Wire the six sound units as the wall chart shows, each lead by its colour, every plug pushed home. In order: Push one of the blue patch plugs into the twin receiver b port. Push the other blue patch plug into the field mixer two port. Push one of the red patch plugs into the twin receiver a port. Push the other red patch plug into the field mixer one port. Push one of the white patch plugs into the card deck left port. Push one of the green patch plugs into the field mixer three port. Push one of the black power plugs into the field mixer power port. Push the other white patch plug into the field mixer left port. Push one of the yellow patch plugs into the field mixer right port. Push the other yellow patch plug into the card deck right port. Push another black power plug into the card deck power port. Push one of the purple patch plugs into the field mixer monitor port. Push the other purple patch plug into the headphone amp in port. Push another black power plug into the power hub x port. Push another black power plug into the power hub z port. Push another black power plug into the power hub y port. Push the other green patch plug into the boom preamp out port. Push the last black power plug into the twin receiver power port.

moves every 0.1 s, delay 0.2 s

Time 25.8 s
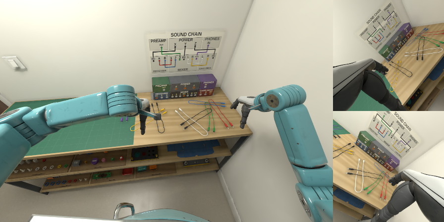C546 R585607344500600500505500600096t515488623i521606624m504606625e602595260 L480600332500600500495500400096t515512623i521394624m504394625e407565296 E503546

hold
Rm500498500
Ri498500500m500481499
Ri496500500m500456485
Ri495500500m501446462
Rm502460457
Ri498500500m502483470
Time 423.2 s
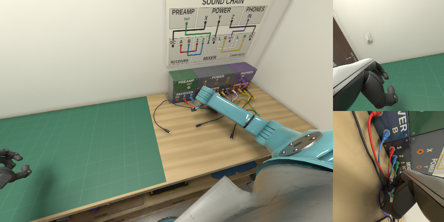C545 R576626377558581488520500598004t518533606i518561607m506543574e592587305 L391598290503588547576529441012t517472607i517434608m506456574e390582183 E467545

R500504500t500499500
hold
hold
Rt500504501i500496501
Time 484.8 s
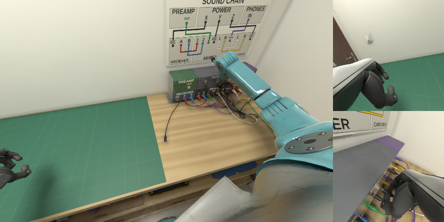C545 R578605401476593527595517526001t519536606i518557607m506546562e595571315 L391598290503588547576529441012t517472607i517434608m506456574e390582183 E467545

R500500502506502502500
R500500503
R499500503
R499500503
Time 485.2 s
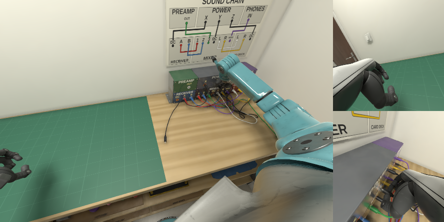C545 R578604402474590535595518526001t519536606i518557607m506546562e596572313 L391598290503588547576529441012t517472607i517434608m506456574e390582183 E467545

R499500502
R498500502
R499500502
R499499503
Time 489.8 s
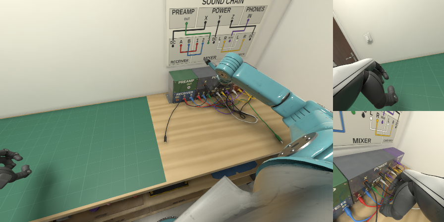C545 R563593381475592530584505554011t517529606i517566608m506544574e606568307 L391598290503588547576529441012t517472607i517434608m506456574e390582183 E467545

R458501482504476496500
R458502483505476496500
R457502483506476497500
R456502483505477498500
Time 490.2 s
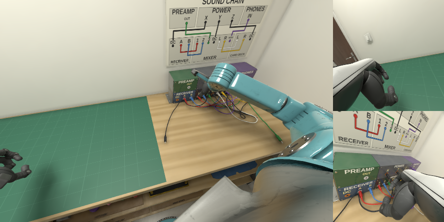C545 R545594373472592526560495580011t517529606i517566608m506544574e606569306 L391598290503588547576529441012t517472607i517434608m506456574e390582183 E467545

R456502484505477499500e492507504
R456502484506476499500
R456503484507476499500
R456504485507477500500
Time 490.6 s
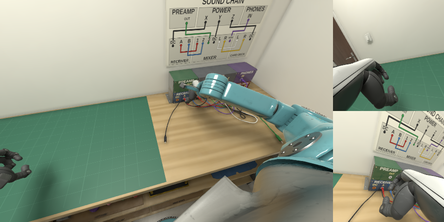C545 R526595366467591523528486595011t517529606i517566608m506544574e603572308 L391598290503588547576529441012t517472607i517434608m506456574e390582183 E467545

R455504485506477501500
R456504486506478501500
R462504488505481501500
R470504491504486501500
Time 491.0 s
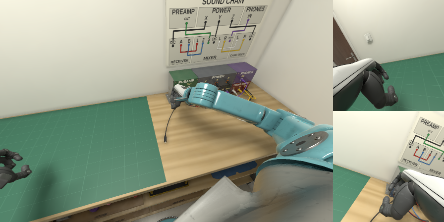C545 R506596359460590519494476597011t517529606i517566608m506544574e597578309 L391598290503588547576529441012t517472607i517434608m506456574e390582183 E467545

R479504494502492501500
R485504495
R492503497
R497502499
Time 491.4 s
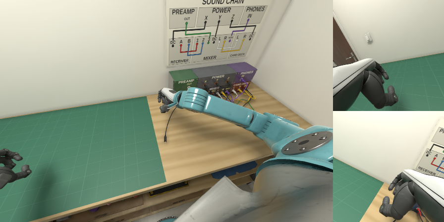C545 R495598356457588517478472593011t517529606i517566608m506544574e591583310 L391598290503588547576529441012t517472607i517434608m506456574e390582183 E467545

hold
hold
hold
B500498496
B499491483
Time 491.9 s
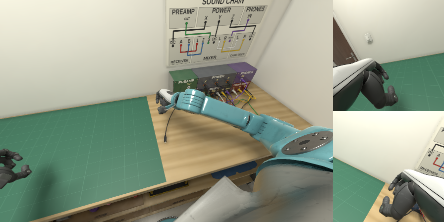C545 R492599355456588516477472593011t517529606i517566608m506544574e588585310 L391598290503588547576529441012t517472607i517434608m506456574e390582183 E467545

B497482466
B495475451
R502501501 B494470441
B494468437
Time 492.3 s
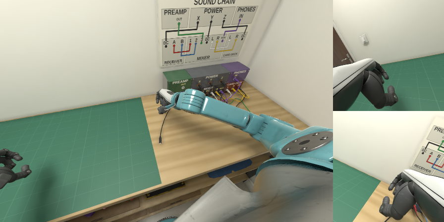C545 R493599355456588516477472593011t517529606i517566608m506544574e592585310 L391598290503588548576529441012t517472607i517434608m506456574e391582186 E467545

B494469439
B495474448
B497481461
B498489478
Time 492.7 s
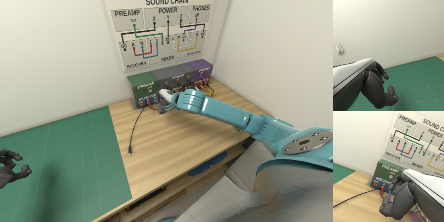C545 R492599355456588516477472593011t517529606i517566608m506544574e588585310 L391598290503588547576529441012t517472607i517434608m506456574e390582183 E467545

B500495490
B502494485
B503486469
B503476452
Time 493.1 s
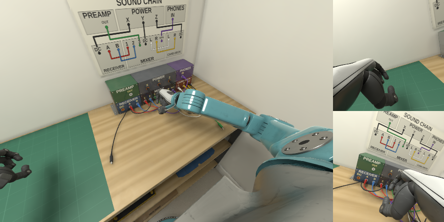C545 R492599355456588516477472593011t517529606i517566608m506544574e588585310 L391598290503588547576529441012t517472607i517434608m506456574e390582183 E467545

B504470441
B504469437
B504470439
B503474447
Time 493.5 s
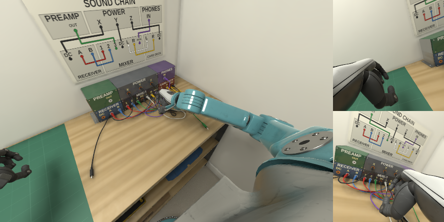C545 R492599355456588516478472593011t517529606i517566608m506544574e588585310 L391598290503588547576529441012t517472607i517434608m506456574e390582183 E467545

B503480460
B502489476
hold
hold
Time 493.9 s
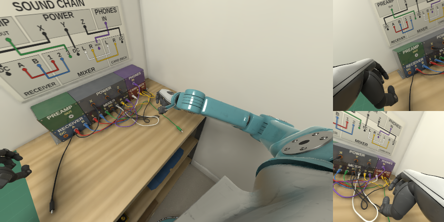C545 R492599355456588516477472593011t517529606i517566608m506544574e588584310 L391598289503588547576529441012t517472607i517434608m506456574e389582183 E467545

hold
hold
hold
hold
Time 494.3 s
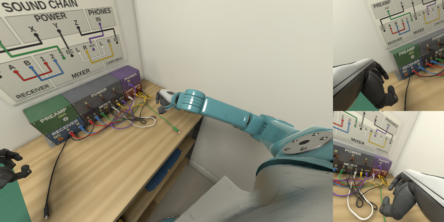C545 R492599355456588516477472593011t517529606i517566608m506544574e589585310 L391598290503588547576529441012t517472607i517434608m506456574e390582183 E467545

R501499500500497500500
R502499500499493500500
R503500499498487500500
R503502499497482500500
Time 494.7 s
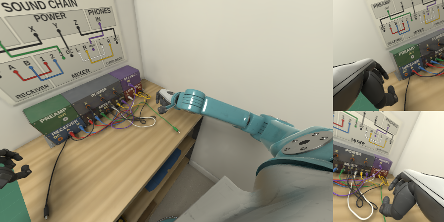C545 R492599355456588516476472593011t517529606i517566608m506544574e589584310 L391598290503588547576529441012t517472607i517434608m506456574e390582183 E467545

R505503499496477500500
R506504498495473500500
R507504499495472500500
R508504500495472499500
